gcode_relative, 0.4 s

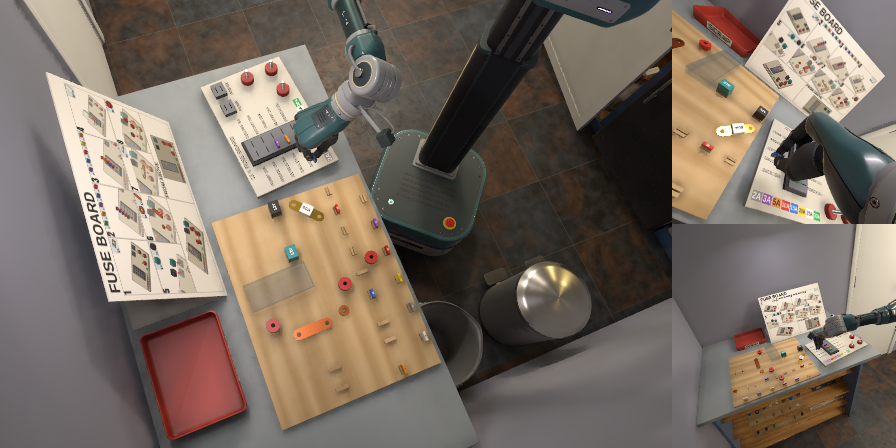R 399 -342 101, 3 -4 -100, 67 -74 5, 0, tips 15 38 124, 17 53 126, 6 44 63, -10 41 57, -22 41 51. Base. Camera 839 -220 1045, -32 -3 -95, -33 94 8

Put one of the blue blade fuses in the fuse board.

G91 G1 X-8.9 Y-82.1 Z-7.3 A-0.1 B-0.1 C0.8 S0.0
M100 (middle) 0.0 1.0 -0.6
M100 (ring) -0.5 0.9 -0.3
M100 (little) -0.5 1.2 -1.2
